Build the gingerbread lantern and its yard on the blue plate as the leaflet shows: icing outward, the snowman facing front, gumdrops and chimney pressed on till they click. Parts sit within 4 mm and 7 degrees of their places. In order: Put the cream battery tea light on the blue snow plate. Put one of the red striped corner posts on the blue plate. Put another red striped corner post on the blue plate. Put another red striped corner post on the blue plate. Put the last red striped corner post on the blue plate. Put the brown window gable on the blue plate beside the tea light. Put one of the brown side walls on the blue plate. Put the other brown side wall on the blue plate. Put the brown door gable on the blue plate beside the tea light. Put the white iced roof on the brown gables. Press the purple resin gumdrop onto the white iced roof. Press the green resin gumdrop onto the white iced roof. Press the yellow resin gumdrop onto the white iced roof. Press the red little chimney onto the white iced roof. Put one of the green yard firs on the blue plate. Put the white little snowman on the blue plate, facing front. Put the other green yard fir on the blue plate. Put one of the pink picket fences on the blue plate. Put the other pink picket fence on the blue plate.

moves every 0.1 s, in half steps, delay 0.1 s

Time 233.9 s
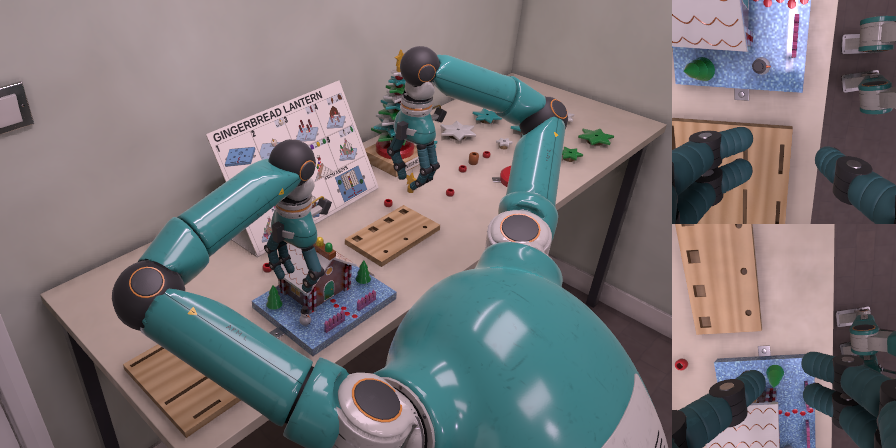C535 R538673534500600500569500428023t500479645i512519646m488520647e603648547 L479686467500600501571501429040t500529645i512472646m488472646e437646407

L483500485
hold
hold
hold
hold
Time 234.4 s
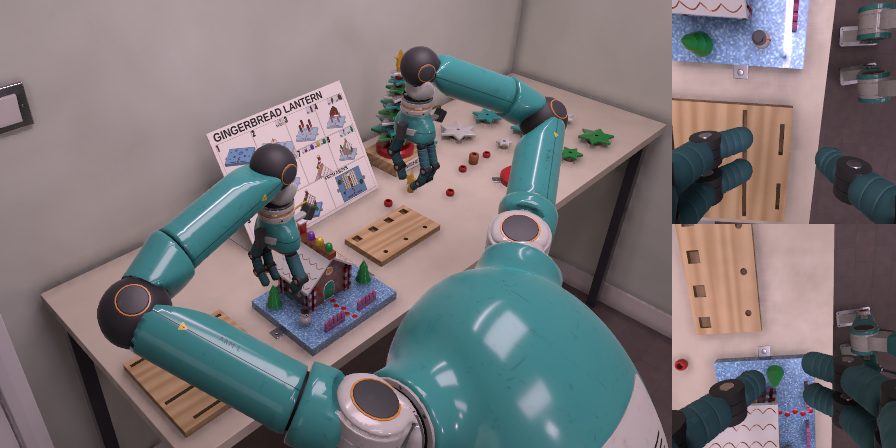C535 R538673534500600500569500428023t500479645i512519646m488520647e603648547 L476686464500600500571500429040t500529645i512472646m488472646e436647404

hold
hold
hold
hold
hold
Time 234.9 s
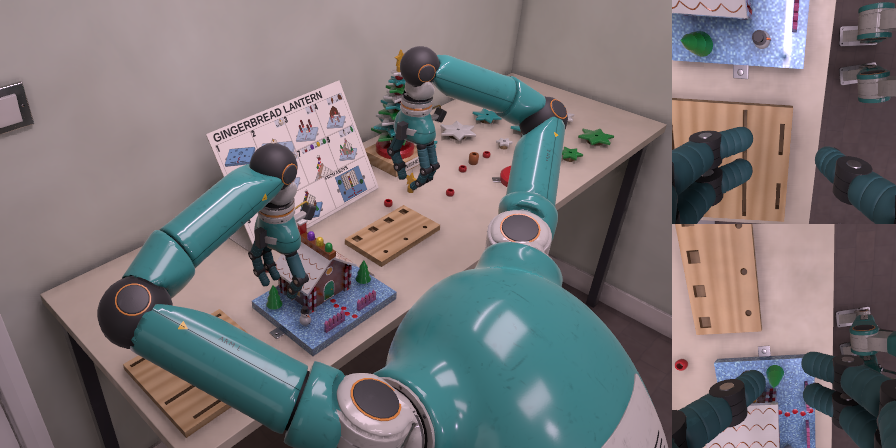C535 R538673534500600500569500428023t500479645i512519646m488520647e603648547 L476686464500600500571501429040t500529645i512472646m488472646e436647404

hold
hold
hold
hold
hold
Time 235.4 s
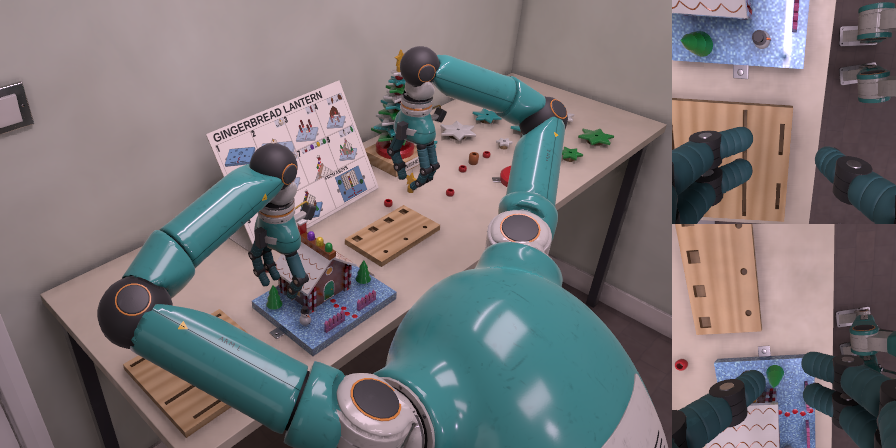C535 R538673534500600500569500428023t500479645i512519646m488520647e603648547 L476686464500600500571501429040t500529645i512472646m488472646e436647404

done
